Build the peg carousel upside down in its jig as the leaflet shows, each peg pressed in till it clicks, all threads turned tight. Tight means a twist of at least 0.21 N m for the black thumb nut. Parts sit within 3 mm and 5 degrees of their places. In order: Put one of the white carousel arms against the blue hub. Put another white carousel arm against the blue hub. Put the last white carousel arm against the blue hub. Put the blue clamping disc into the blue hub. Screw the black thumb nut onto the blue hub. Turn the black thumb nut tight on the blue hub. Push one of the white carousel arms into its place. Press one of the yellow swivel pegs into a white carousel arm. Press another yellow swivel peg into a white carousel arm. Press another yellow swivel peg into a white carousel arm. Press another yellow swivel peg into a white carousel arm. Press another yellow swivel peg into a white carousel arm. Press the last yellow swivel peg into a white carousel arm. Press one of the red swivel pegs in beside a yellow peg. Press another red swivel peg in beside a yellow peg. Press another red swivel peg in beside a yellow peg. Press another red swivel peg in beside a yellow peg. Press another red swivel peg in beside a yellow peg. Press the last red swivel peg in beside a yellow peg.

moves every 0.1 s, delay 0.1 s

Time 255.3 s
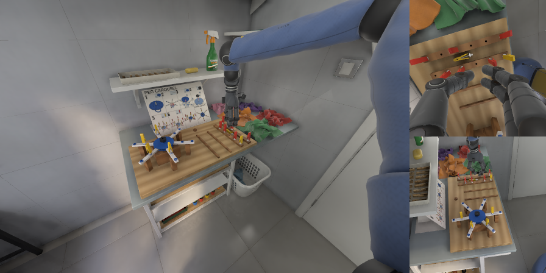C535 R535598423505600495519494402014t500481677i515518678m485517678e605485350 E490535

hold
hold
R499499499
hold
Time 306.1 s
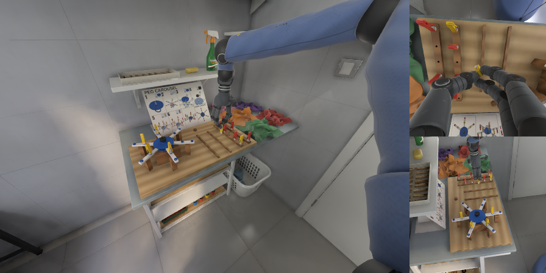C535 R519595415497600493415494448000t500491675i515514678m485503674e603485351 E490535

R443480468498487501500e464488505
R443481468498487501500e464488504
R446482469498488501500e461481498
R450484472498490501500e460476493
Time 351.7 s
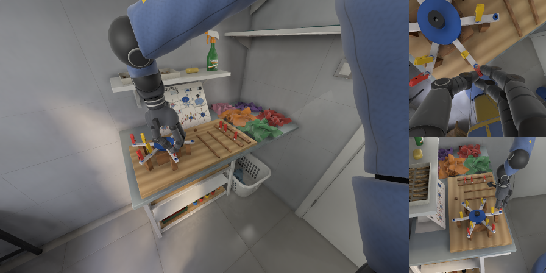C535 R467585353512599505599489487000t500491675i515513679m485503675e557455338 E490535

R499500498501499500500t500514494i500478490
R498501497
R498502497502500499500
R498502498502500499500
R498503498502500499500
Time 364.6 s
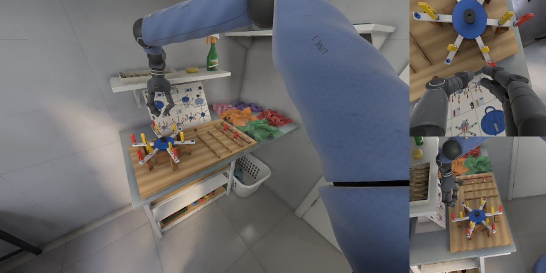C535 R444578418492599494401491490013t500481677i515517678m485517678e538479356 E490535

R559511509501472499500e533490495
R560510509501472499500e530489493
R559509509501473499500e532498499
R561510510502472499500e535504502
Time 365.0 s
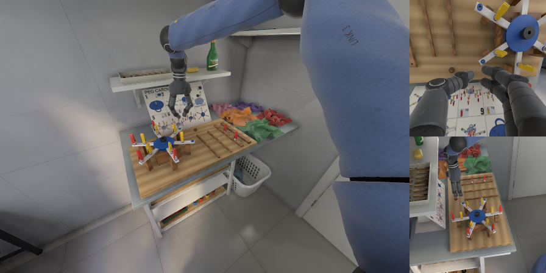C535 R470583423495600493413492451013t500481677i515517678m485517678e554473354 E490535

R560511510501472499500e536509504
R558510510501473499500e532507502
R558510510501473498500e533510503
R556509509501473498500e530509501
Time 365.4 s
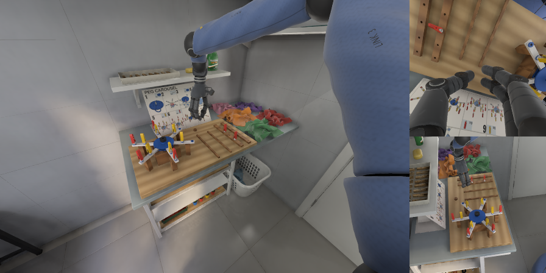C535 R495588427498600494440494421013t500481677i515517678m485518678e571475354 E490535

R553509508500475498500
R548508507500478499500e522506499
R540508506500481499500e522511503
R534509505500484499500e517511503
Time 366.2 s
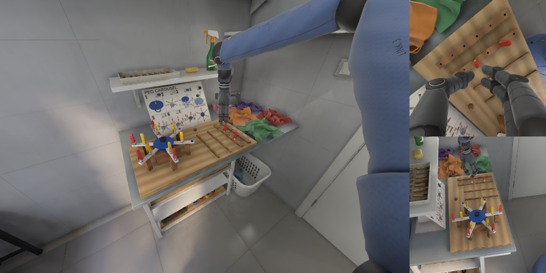C535 R528597433503600494487494401013t500481677i515517678m485518678e590480353 E490535

hold
hold
hold
hold
hold
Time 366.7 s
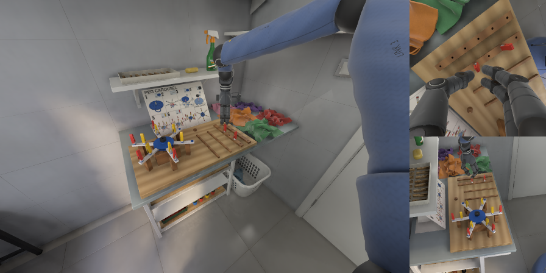C535 R529599433504600494489494401013t500481677i515517678m485518678e590481353 E490535

R499502500500499500500
R499506500500498500500e502512508
R499509499e505517510
R499511499e506518509
R499510499e503514507
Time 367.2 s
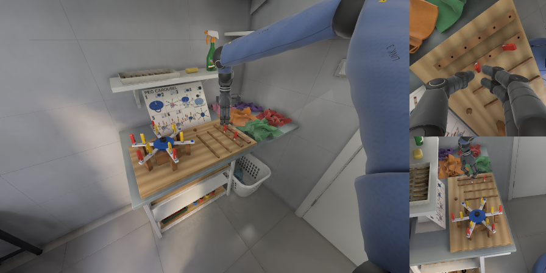C535 R529602433504600494491494401013t500481677i515517678m485518678e592484355 E490535

R499507499
R499504499
R499502499
hold
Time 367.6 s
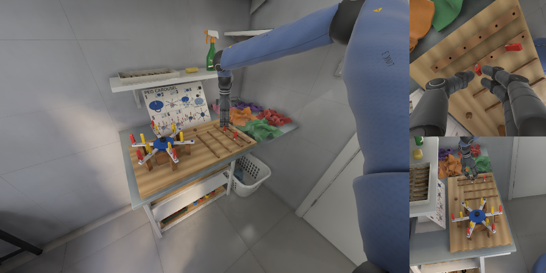C535 R529606433504600494491494401013t500481677i515517678m485518678e593487356 E490535

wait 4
R499498498
hold
hold
R499498499
hold
Rt500504500i500496500m500496500
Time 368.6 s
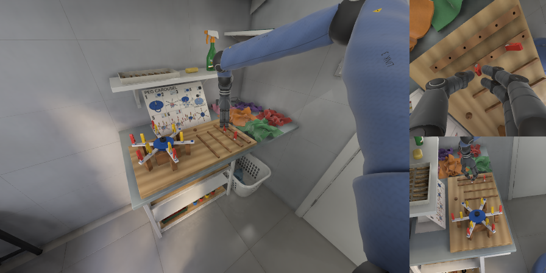C535 R529606433504600494491494401013t500481677i515517678m485518678e593487356 E490535

Rt500505500i500495500m500495500
Rt500505500
Rt500505500i500495500m500495500
Rt500505500i500495500m500495500
R499498499t500500499i500500499m500495500
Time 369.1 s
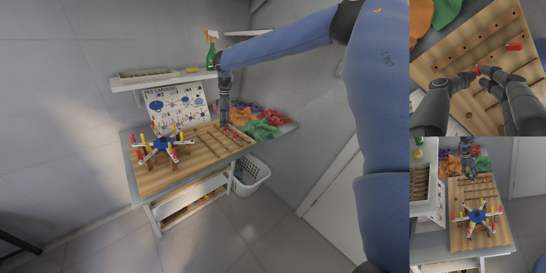C535 R529606433504600494491494401004t500486677i515513678m485513678e593487356 E490535

Rt500502499i500498499m500499500
R499498499t500508496i500493497m500496498
Rt500516493i500487495m500491495
Rt500520491i500483493m500488494
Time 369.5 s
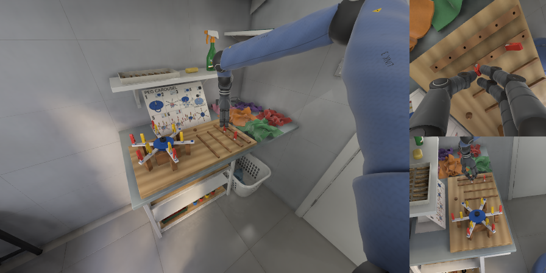C535 R529606433504600494491494401000t500488676i515513678m485508677e593487356 E490535

R499497498t500517492
R499492497500499500500i500482493
R497486496500495500500
R492482490501487501500i500481492
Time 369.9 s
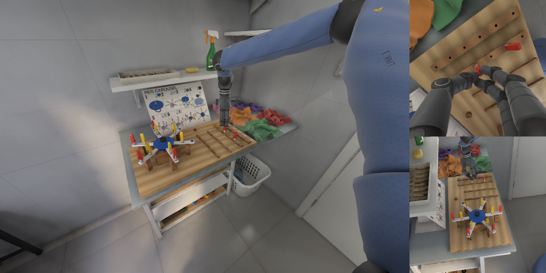C535 R528605433504600494491494401000t500491675i515513678m485503675e593486356 E490535

R485481484501477501500
R480483478501468501500
R477486474501463502500e499488492
R476487472501460502500e504494494
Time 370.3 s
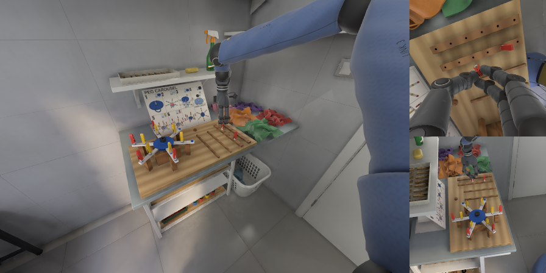C535 R523598428504600496522496403000t500491675i515513679m485503675e592480352 E490535

R476487472501459501500
R476487473501460501500
R474487472501460501500
R475488472501460500500e500495497
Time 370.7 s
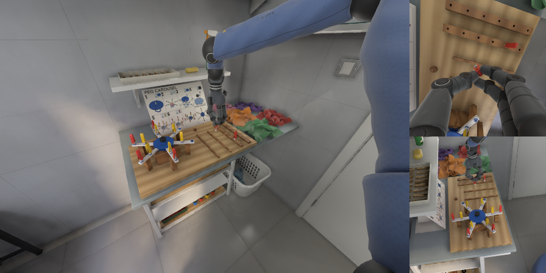C535 R513593416503600501573498432000t500491675i515513679m485503675e592474348 E490535

R475487472502459499500e499496497
R476488473502459499500e495490494
R475487472501459499500e490484490
R474486472501460498500e488482489
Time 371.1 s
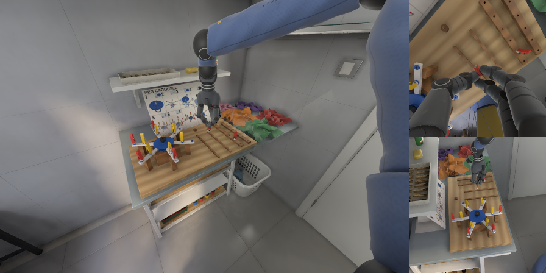C535 R503588405503600506599498484000t500491675i515513679m485503675e590470345 E490535

R475487472502460497500e487483489
R477488474502462497500e488484489
R479490477501465498500e489486490
R482493480501470498500
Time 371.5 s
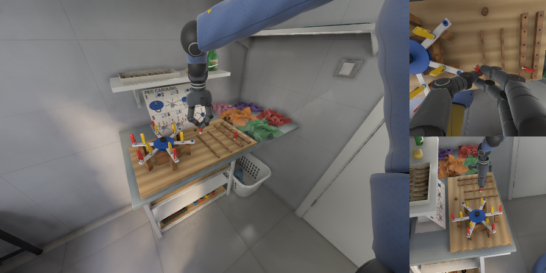C535 R493583395502599510591494541000t500491675i515513679m485503675e585461340 E490535

R485497482501474498500
R487502485501479498500
R489505488500484498500
R492506491500489499500
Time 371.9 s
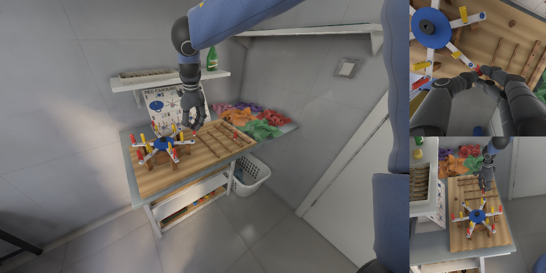C535 R486582388501599513568490573000t500491675i515513679m485503675e580457337 E490535

R495506494500493500500t500514493i500480491
R498503497
R499500498500499500500
hold
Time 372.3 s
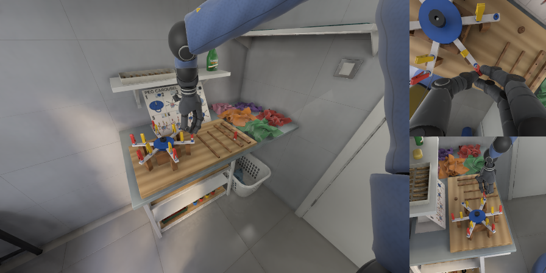C535 R484585385501599513559489580000t500491675i515513678m485503675e579457337 E490535

hold
R499499499
hold
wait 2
R500501498501502500500
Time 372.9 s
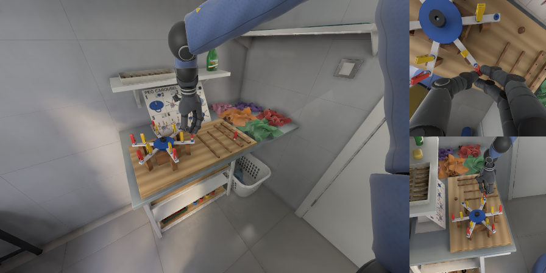C535 R484585385501599513559489580000t500491675i515513678m485502675e579457337 E490535

R500502498501502501500
R499503498501501501500
R499503498
R499504499
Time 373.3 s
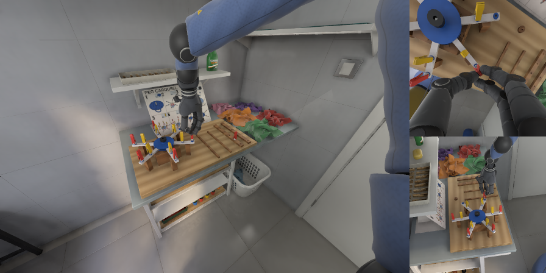C535 R484586385500599514561489579000t500491675i515513678m485502675e580458338 E490535

R499504499
R500505499
R500506499
R500508499
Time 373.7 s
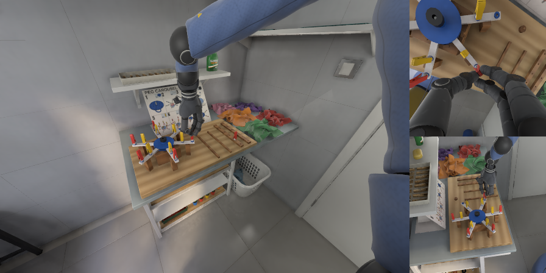C535 R484588385500599514561489579000t500491675i515513678m485503675e580459339 E490535

R499509499500500500500
hold
Rt500513494i500479490
hold
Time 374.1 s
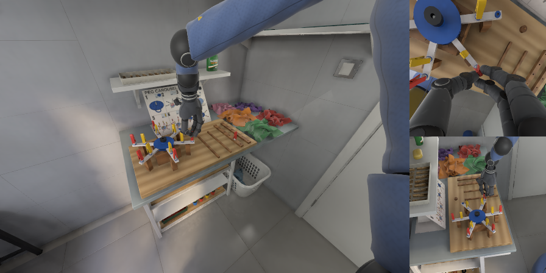C535 R484589385499599515561489579000t500491675i515513678m485503675e580460340 E490535

R500504499
Rt500510496i500483493m500495498
R500502499t500504499i500493498m500498499
R499499499500500500500t500499500i500501500m500501500e499499499
R499499499t500498500i500502500m500502500
Rt500497500i500503500m500503500
Rt500496500i500504500m500504500
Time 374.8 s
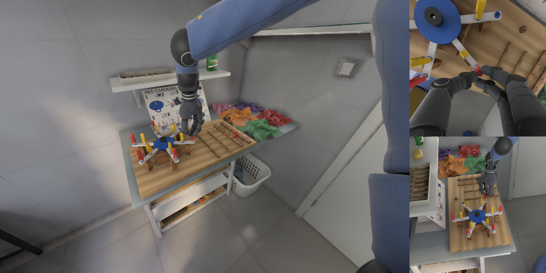C535 R484589385499599515560489579000t500490675i515515678m485504675e580459339 E490535

R499498499t500493501i500504500m500509502
R499493499t500492501i500504500m500510503
R500486499t500495501i500499500m500509503
R502474500500503500500
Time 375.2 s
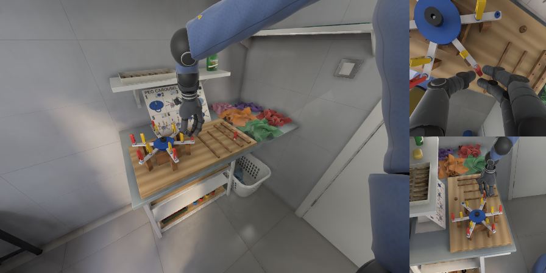C535 R484588385499599515560489579009t500483676i515519678m485511676e580459338 E490535

R505465501500508501500m500503501
R513471506499519502500
R523487511497530503500e519505500
R528500515497537504500m500501500e521512506
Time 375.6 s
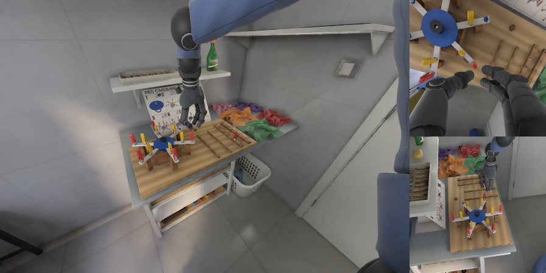C535 R487577386499599514571491570013t500481677i515517678m485516678e584456334 E490535

R529506515497539503500e522516509
R529509513497539502500e520518510
R529509513497540502500e521519510
R529509514498539502500e521519509
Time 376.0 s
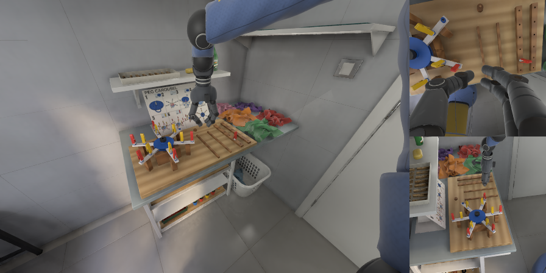C535 R499579392500600509597498523013t500481677i515517678m485517678e593461336 E490535

R529510514498539501500e520519509
R529511514498539501500e518519508
R529510514498539500500e517518508
R529510514498539500500e517518508
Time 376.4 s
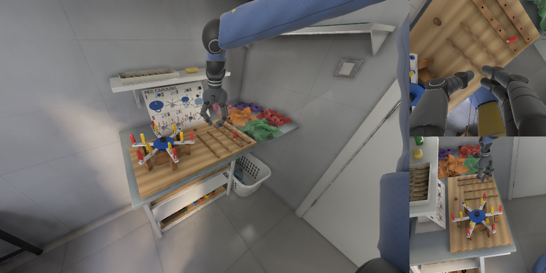C535 R512583399501600504594501466013t500481677i515517678m485517678e602469339 E490535

R529510514498540500500e516518507
R529510514499540499500
R528510513499538498500
R526509513499536498500
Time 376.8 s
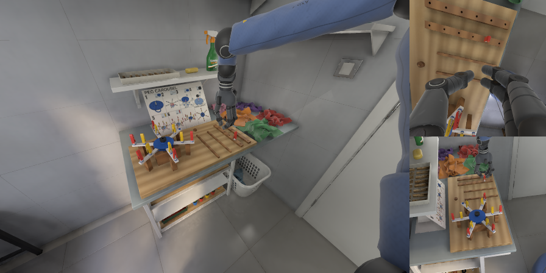C535 R525588405502600500560499420013t500481677i515517678m485517678e609476342 E490535

R524509511499533498500
R521508510499528498500e507512505
R518507508499524498500e505510504
R514509506499520498500e504511505
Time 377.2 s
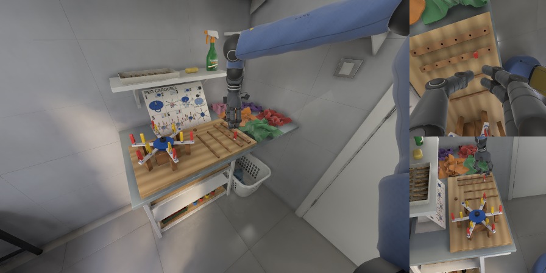C535 R535593410503600496516496401013t500481677i515517678m485517678e614482344 E490535

R511512505500515499500e504512506
R507511504500510499500
R504508501500506499500
R501504499500503499500
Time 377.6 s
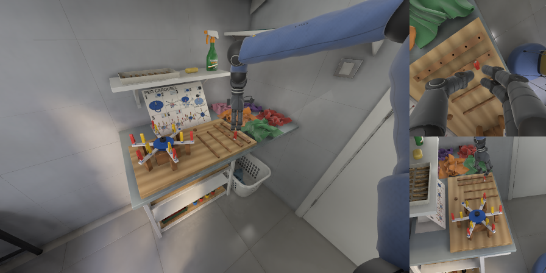C535 R541598413503600494492494400013t500481677i515517678m485517678e616486345 E490535

hold
hold
hold
hold
R499502500500499500500
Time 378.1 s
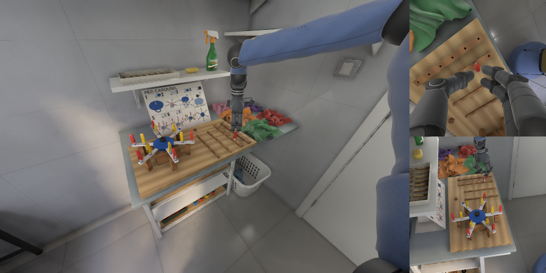C535 R541599413504600494489494401013t500481677i515517678m485517678e616486346 E490535

R499506500500498500500
R499509500
R499510499
R499509499
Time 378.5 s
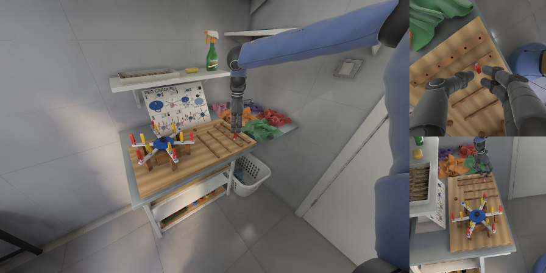C535 R541602413504600494491494401013t500481677i515517678m485517678e615488347 E490535

R499507498
R499504498
R500502499
hold
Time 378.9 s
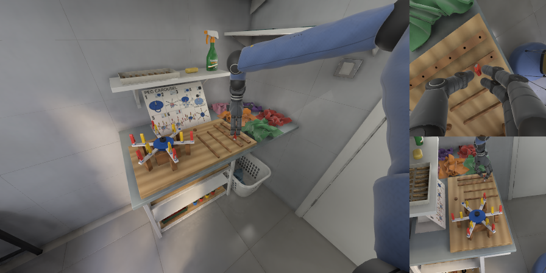C535 R541606413504600494491494401013t500481677i515517678m485517678e616490348 E490535

hold
hold
Rt500505500i500495500m500495500
hold
Rt500505500i500495500m500495500
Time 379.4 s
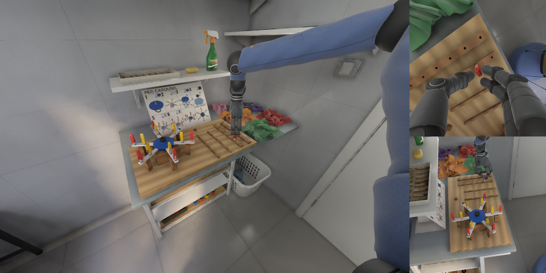C535 R541606413504600494491494401010t500483677i515516678m485515678e616490348 E490535

Rt500505500i500494500m500495500
Rt500505500i500494500m500495500
R499498499t500500499i500499500m500495500
Rt500507497i500494497m500496498
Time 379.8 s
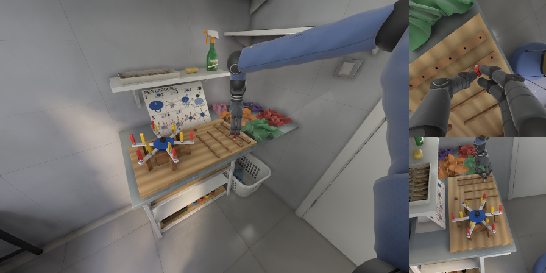C535 R541606413504600494491494401001t500487677i515512679m485510678e616490348 E490535

Rt500514493i500488494m500492495
Rt500520490i500484492m500489493
R499497498t500517491i500483492m500491495
R498492498500501500500t500516492i500482492m500493497
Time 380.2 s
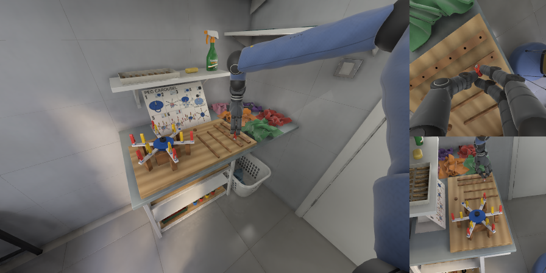C535 R541606413504600494491494401000t500490675i515513678m485502674e616490348 E490535

R496487499500503500500t500515493
R488483500501511500500
R479482500502520500500
R471484499503528500500e485496505
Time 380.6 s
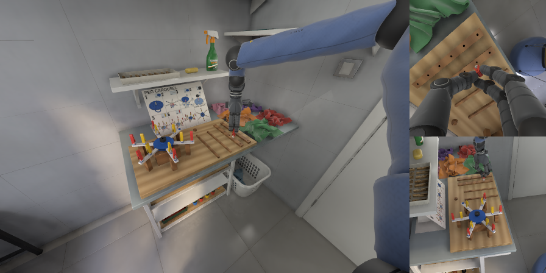C535 R538601413503600494480495402000t500490675i515513678m485502674e615489347 E490535

R466487499503533500500e478488504
R462488500502537500500e476490506
R461488500502538501500e481499509
R461489500502538502500e484506511
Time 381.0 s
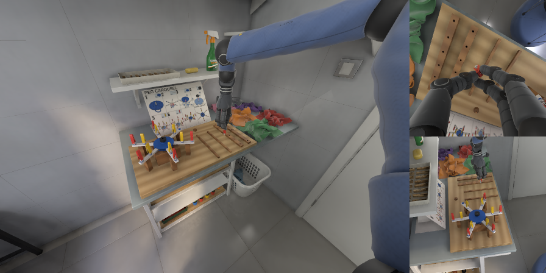C535 R524596414501600497435498424000t500490675i515513678m485502674e607484349 E490535

R462489500502537502500e481498507
R462488500502538502500e477493505
R460487499502539502500e479497506
R461488499501538503500e482505510
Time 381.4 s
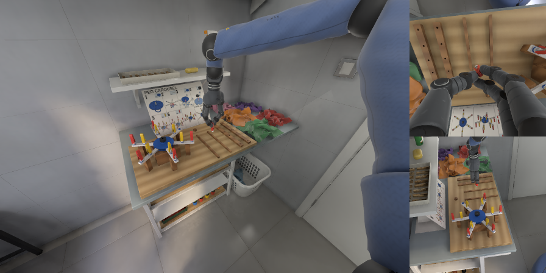C535 R508591414498600500405498469000t500490675i515513678m485502674e598483352 E490535

R461489500501538503500e479500507
R462489501501538503500i500481492e476494504
R461488499500538503500e477498506
R461488499500538504500e480506509
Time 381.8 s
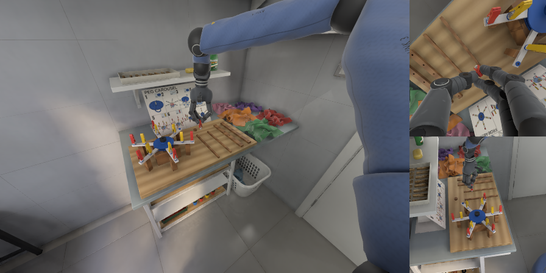C535 R491587415495600503403494524000t500490675i515513678m485502674e588481354 E490535

R463489500500537504500e481507509
R466490500500534504500e478497503
R468490500499531504500e479495502
R472493499499527504500e483502505
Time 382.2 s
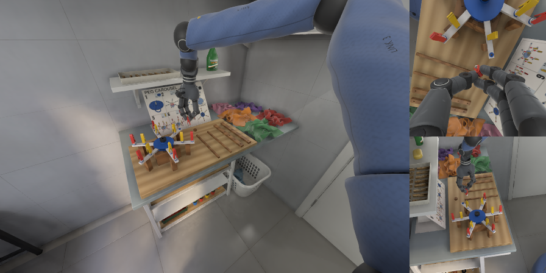C535 R476583415492600505428491569000t500490675i515513678m485502674e579481356 E490535

R476497499500523503500
R481502500500518503500
R485505500500514502500
R491507499500510502500
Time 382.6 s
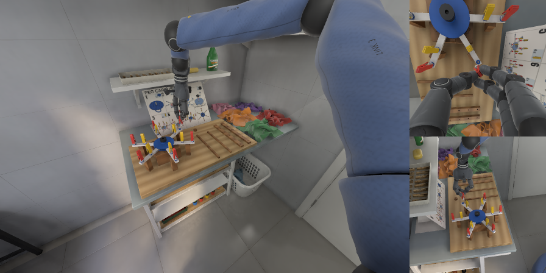C535 R467583416490599507453489588000t500490675i515513678m485502674e573482358 E490535

R493506498500505501500
R497503499500502501500t500514494i500480491
hold
hold
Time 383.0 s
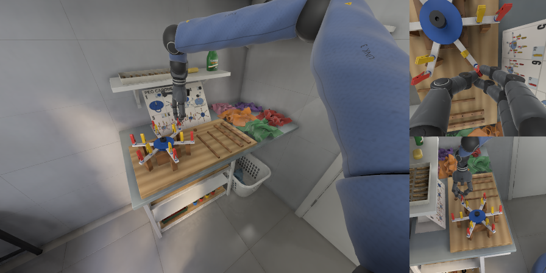C535 R465585416489599507460489591000t500490675i515512678m485502674e571485360 E490535

hold
hold
R499499499500501500500
R500501499500502500500
R500502499499502500500
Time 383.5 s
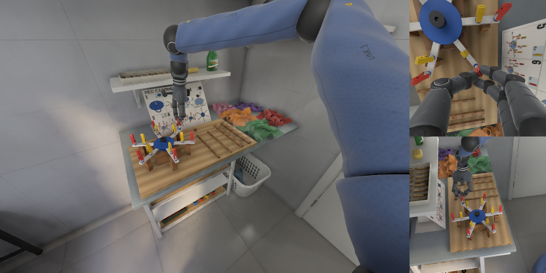C535 R465585416489599507461489591000t500490676i515512678m485502674e572485360 E490535

R500502499
R499503499
R499504498
R499505498
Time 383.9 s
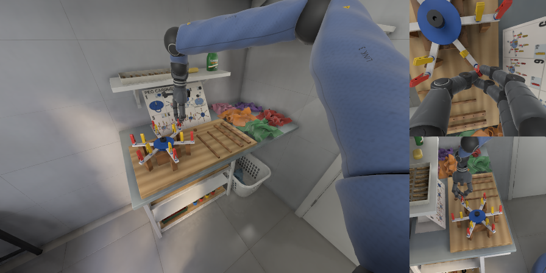C535 R465587416489599506462490592000t500490676i515512678m485502674e572487361 E490535

R499505499
R499506499
R500508499e500505502
R500509499500500500500e500505502
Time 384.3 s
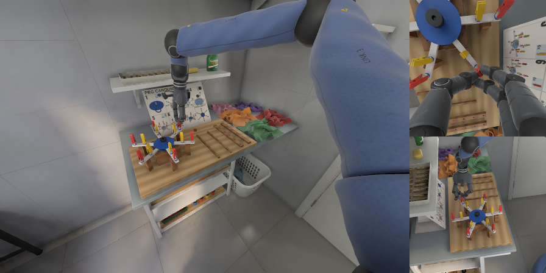C535 R465588416488599507462490592000t500490675i515513678m485502674e572488362 E490535

hold
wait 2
R499501499t500508497i500488496m500497499
R499499499t500501500i500499500m500499500
R499499499t500499500i500501500m500501500
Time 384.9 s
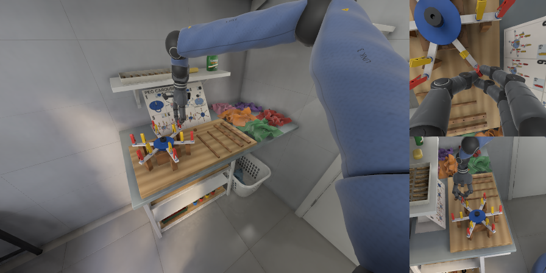C535 R465589416488599506462489592000t500490675i515513678m485502674e572488362 E490535

Rt500497500i500502500m500503500
Rt500496500i500503500m500504500
R499498498t500494500i500505499m500508501
R499493498t500493500m500510502
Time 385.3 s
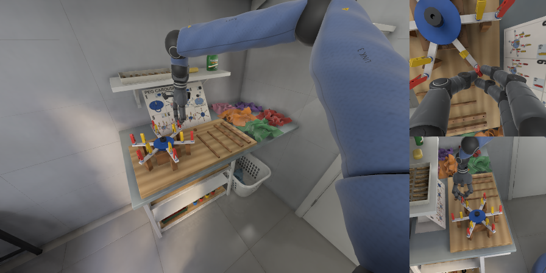C535 R465589416488599506462490592000t500487676i515515679m485504675e572487361 E490535

R499486498500499500500m500510502
R499476495500495499500t500498501i500499500m500507502
R499470490501489498500i500499500m500504502e495481489
R499472481501478496500m500503501e492475486
